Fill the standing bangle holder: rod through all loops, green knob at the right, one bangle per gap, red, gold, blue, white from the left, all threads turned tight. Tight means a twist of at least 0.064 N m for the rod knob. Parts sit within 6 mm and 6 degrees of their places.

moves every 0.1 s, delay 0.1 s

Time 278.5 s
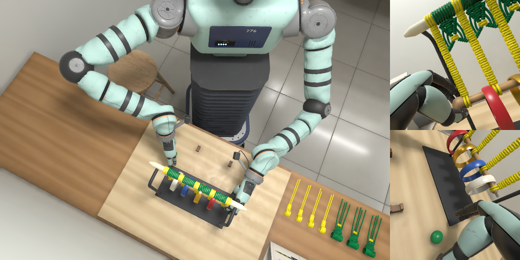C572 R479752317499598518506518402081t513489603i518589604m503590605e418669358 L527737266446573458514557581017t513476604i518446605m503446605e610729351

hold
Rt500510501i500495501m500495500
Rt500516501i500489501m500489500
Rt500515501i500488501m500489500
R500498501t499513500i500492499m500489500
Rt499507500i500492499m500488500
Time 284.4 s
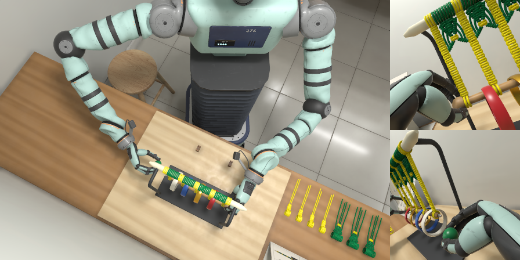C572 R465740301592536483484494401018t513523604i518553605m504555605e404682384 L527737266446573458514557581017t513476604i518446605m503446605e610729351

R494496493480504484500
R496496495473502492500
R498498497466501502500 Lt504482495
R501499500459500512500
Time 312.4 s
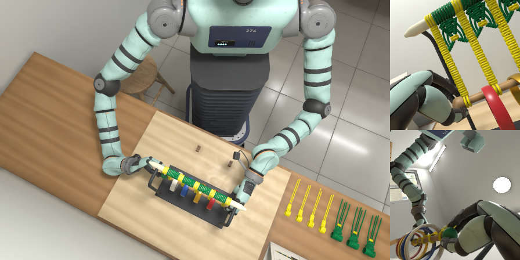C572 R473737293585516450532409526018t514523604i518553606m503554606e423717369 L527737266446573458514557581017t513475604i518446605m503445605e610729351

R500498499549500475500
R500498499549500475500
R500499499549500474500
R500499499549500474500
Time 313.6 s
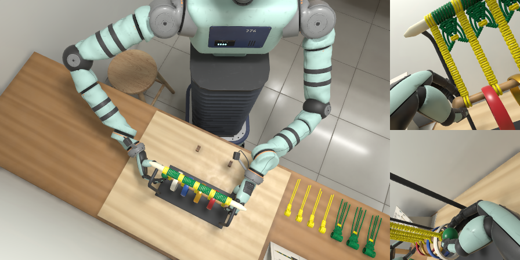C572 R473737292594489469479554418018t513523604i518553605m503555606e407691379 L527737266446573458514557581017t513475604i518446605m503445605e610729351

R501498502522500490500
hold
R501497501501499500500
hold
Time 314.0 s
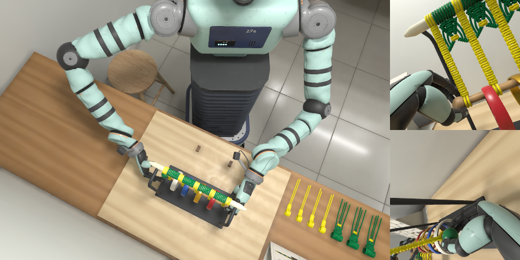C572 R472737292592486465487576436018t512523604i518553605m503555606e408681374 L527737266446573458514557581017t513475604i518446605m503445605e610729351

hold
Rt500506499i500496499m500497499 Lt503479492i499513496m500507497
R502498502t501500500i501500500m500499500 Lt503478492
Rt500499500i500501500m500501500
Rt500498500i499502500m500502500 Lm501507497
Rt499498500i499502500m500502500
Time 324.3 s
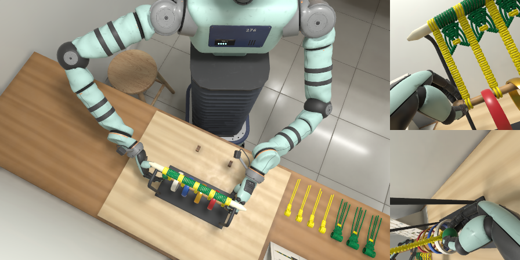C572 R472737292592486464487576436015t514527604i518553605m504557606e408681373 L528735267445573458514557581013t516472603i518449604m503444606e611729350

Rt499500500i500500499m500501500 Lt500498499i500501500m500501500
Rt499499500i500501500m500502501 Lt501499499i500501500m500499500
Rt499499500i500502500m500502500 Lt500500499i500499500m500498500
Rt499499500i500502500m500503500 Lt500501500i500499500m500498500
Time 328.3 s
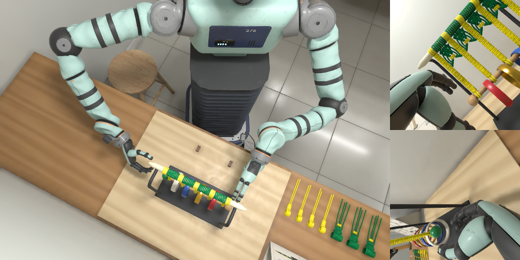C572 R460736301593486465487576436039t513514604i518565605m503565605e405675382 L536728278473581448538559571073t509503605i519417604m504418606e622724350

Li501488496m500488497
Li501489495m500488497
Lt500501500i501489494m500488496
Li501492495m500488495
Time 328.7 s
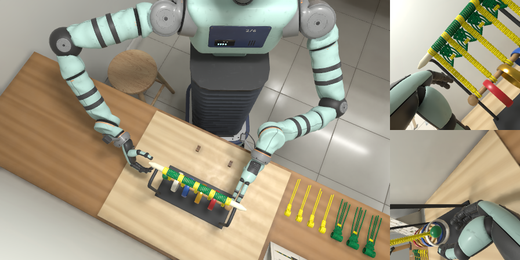C572 R460736301593486465487576436039t513514604i518565605m503565605e405675382 L536728278473581448538559571081t508509603i520402600m504403604e622724350

Li501491494m500488494
Li501491493m500489493
L501499503499500498500i501492494m500490494
L502500505498501495500i501493493
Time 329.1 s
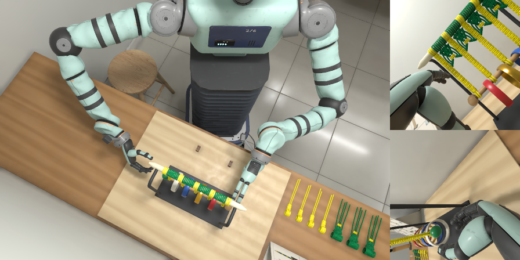C572 R460736301593486465487576436039t513514604i518565605m503565605e405675382 L536728278473581448538559571081t509510603i521391593m504388597e622724350

L503501508497501492500i501494494m500495497
L504501511496501489500i501495495m500496498
L505502513494502486500i500495495m500496498
L505503515493502484500m500497498
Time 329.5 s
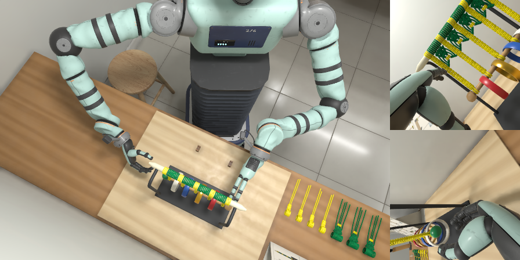C572 R460736301593486465487576436039t513514604i518565605m503565605e405675382 L537729281482581444546557568081t509510603i522382585m504380592e623723350

L505503516494502483500m500496497e503495498
L505503516494502483500e502495497
L504504514493502483500m500497498e500497497
L504505512493501483500m500497498e498498497
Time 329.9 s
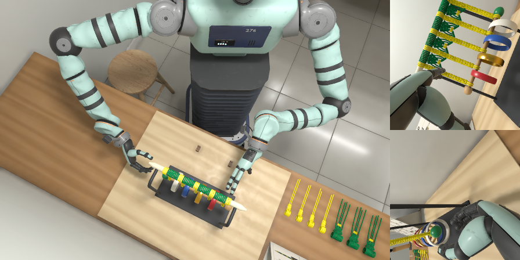C572 R460736301593486465487576436039t513514604i518565605m503565605e405675382 L539731287500577437562550561081t509510603i522380582m504375589e624722350

L502504510494501483500m500497497
L500504508494502483500
L499503505493502483500
L498503503493502483500
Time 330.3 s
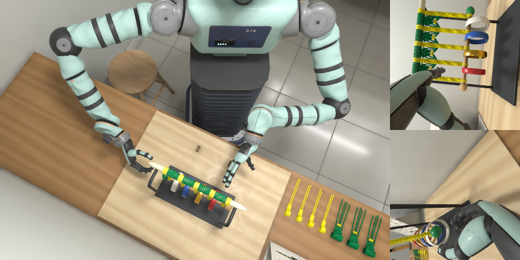C572 R460736301593486465487576436039t513514604i518565605m503565605e405675382 L541733291517568429575538555081t508510603i522380582m504372586e623721349

L498504502493502483500
L498505501493502483500
L498505502494502483500e490495492
L498504502494501483500e490495492
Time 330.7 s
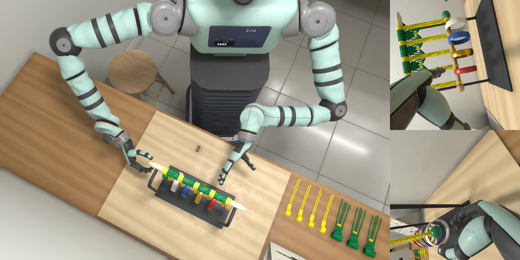C572 R460736301593486465487576436039t513514604i518565605m503565605e405675382 L540735291531553421584522549081t508510603i522380582m504371585e619720346

L498504502493501483500
L498504502493502483500
L498505502493502483500
L498505502493502484500
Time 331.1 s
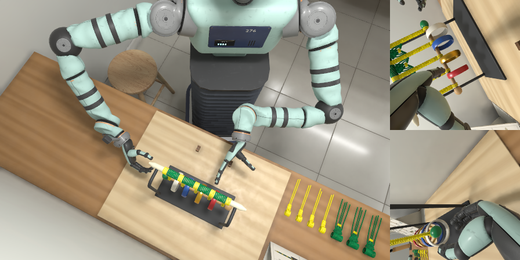C572 R460736301593486465487576436039t513514604i518565605m503565605e405675382 L539737292541535416589504545081t508510603i522380582m504371585e615719344

L498504501494502486500
L499503501495501488500
L500502502497501491500e495496496
L500500502498501494500
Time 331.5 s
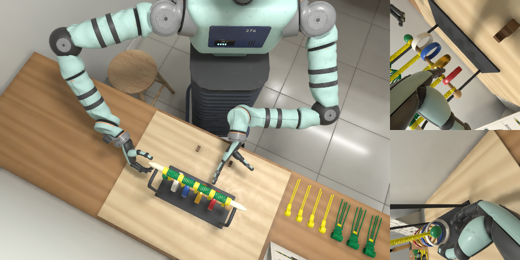C572 R460736301593486465487576436039t513514604i518565605m503565605e405675382 L538739292545517412589488544081t508510603i522380582m504371585e611719342

L501499501499500497500
hold
hold
hold
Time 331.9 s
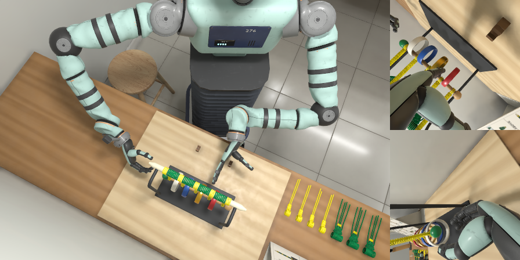C572 R460736301593486465487576436039t513514604i518565605m503565605e405675382 L538739292545513412589484543081t508510603i522380582m504371585e611718342

L499500495
L497502488
L493504479
L488505471
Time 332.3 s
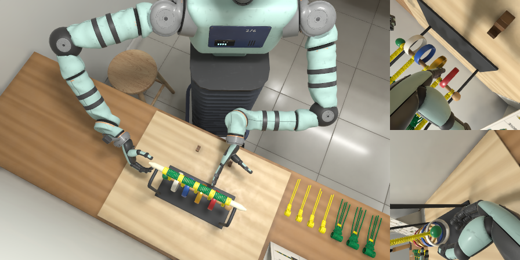C572 R460736301593486465487576436039t513514604i518565605m503565605e405675382 L536740288545513412589484543081t508510603i522380582m504371585e610717341

L486505468e480487489
L487505469e479486490
L493503476
L499501484
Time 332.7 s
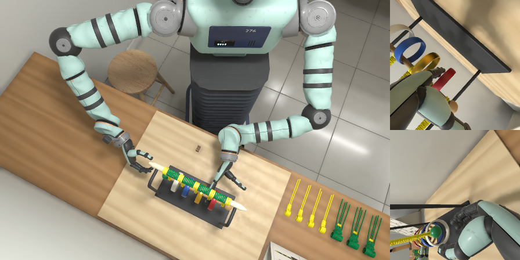C572 R460736301593486465487576436039t513514604i518565605m503565605e405675382 L531743274546513412588484544081t508510603i522380582m504371585e601713337

L505500491
L507498496
L506498498
L504498499
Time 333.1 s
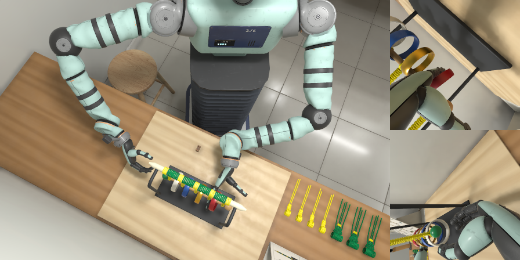C572 R460736301593486465487576436039t513514604i518565605m503565605e405675382 L532744270545513412589484543081t508510603i522380582m504371585e601711336

L502498501
L501498503
L502497510
L505495518
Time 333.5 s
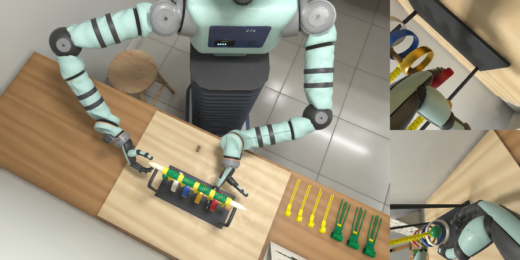C572 R460736301593486465487576436039t513514604i518565605m503565605e405675382 L533744271545513412589484543081t508510603i522380582m504371585e601711336

L511493528
L515491535e520507507
L511490536e515508507
L502492534e504512508
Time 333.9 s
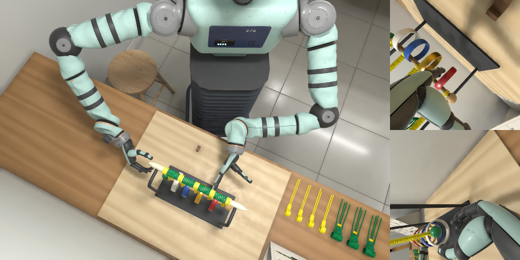C572 R460736301593486465487576436039t513514604i518565605m503565605e405675382 L536742281545514412589484543081t508510603i522380582m504371585e608714339

L486495528
L473498519
L471501504
L474503488
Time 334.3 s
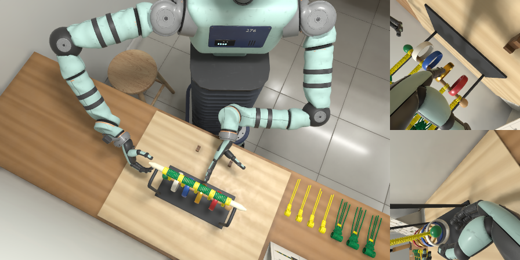C572 R460736301593486465487576436039t513514604i518565605m503565605e405675382 L529740293545513412589484543081t508510603i522380582m504371585e604720341

L478505475e474488491
L482506469e477484490
L489505471e483486492
L495503478
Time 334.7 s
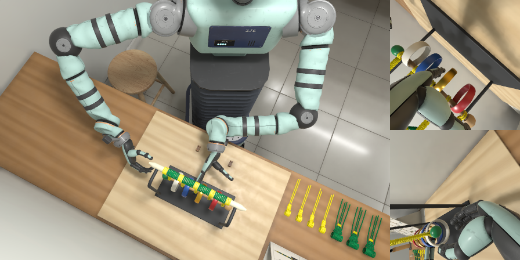C572 R460736301593486465487576436039t513514604i518565605m503565605e405675382 L520743282546513412588484544081t508510603i522380582m504371585e592716339

L501500486
L506499493
L507499496
L506499498
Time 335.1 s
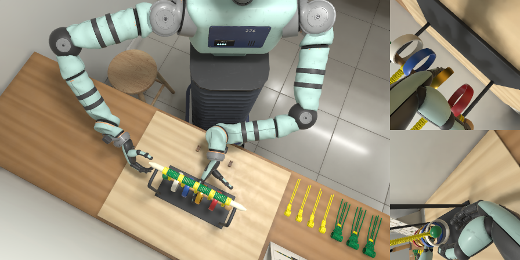C572 R460736301593486465487576436039t513514604i518565605m503565605e405675382 L520744276545513412589484543081t508510603i522380582m504371585e590714337

hold
L501498502
L501497507
L502495513
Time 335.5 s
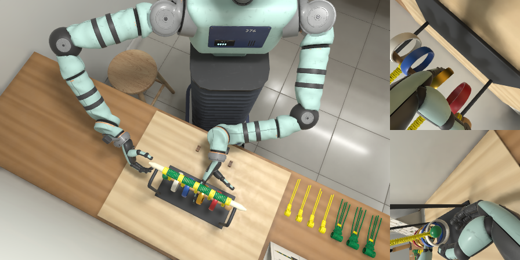C572 R460736301593486465487576436039t513514604i518565605m503565605e405675382 L521744276545513412589484543081t508510603i522380582m504371585e591714337

L508493522
L513492531e516509506
L513491536e515511507
L509491536e509514509
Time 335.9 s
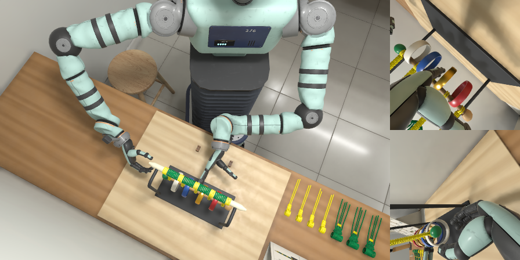C572 R460736301593486465487576436039t513514604i518565605m503565605e405675382 L524741287545513412589484543081t508510603i522380582m504371585e596717339

L494493532e494515510
L480496524e478512509
L473500510e471505505
L471503495e470497500
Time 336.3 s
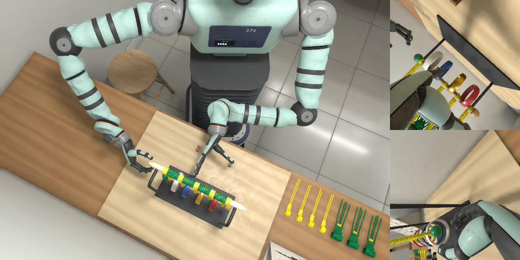C572 R460736301593486465487576436039t513514604i518565605m503565605e405675382 L520740298545513412589484543081t508510603i522380582m504371585e595722343

L475504480e473489495
L481506470e478484492
L487506470e482484492
L492504474
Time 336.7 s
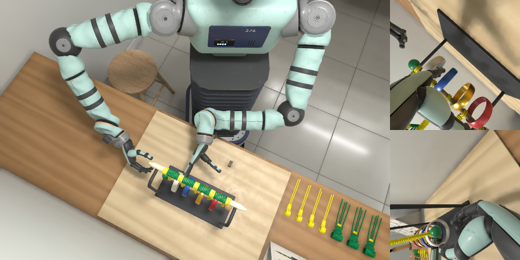C572 R460736301593486465487576436039t513514604i518565605m503565605e405675382 L509743289546513412588484544081t508510603i522380582m504371585e583719342

L499501482
L505499490
L507498495
L507499497
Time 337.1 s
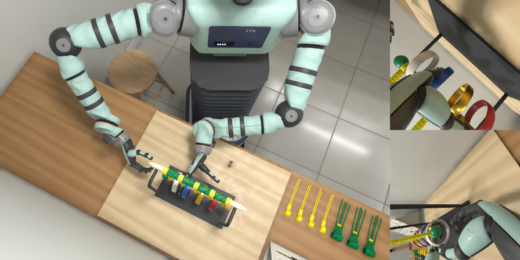C572 R460736301593486465487576436039t513514604i518565605m503565605e405675382 L509744282546513412589484544081t508510603i522380582m504371585e580715340

L505499499
L503498500
L502498502
L501497506
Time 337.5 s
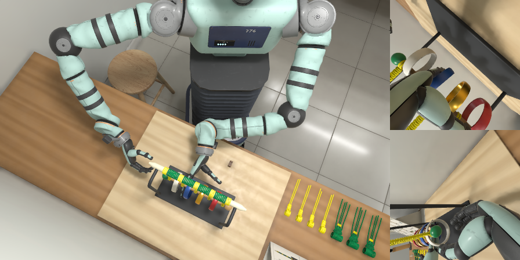C572 R460736301593486465487576436039t513514604i518565605m503565605e405675382 L510744281545513412589484543081t508510603i522380582m504371585e581715339

L504495515
L508493525
L514492533e516512506
L519490537e519514508
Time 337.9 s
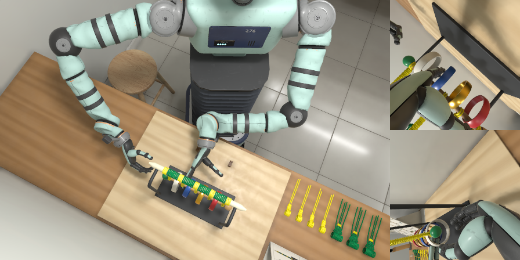C572 R460736301593486465487576436039t513514604i518565605m503565605e405675382 L512742289545513412589484543081t508510603i522380582m504371585e584718340

L519489538e518516510
L518490536e514517512
L514493528e510513510
L509495518
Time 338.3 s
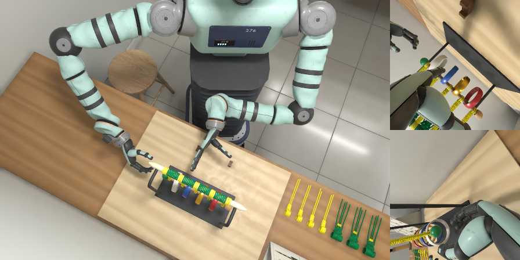C572 R460736301593486465487576436039t513514604i518565605m503565605e405675382 L520738304544514411589484542081t509510603i522380582m504371585e593724344

L504497509
L502498503
hold
hold
L506499496
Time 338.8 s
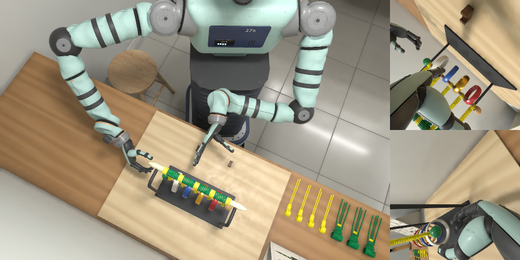C572 R460736301593486465487576436039t513514604i518565605m503565605e405675382 L521738307545513412589484543081t509510603i522380582m504371585e594727346

L513500490500499500500
L522501482
L529501476499498500500
L530502471499498500500
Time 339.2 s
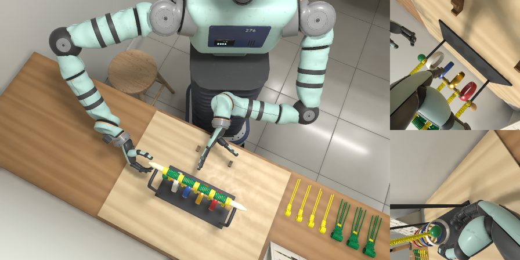C572 R460736301593486465487576436039t513514604i518565605m503565605e405675382 L527738303546513412588484544081t509510603i522380582m504371585e600725345

L526503468500498500500e520481489
L513504467e507481488
L500505467500499500500e494485489
L491505467e484488490
